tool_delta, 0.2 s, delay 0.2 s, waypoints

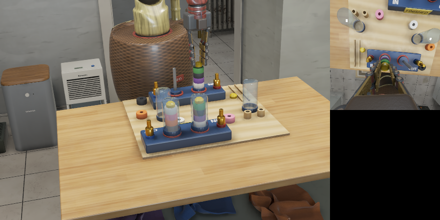R 90 601 1652, 0 100 -1, -94 -1 -35, 26. Base. Camera 769, -2 44 90, 100 6 0

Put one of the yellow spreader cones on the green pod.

R499500506500500500496 B500500500
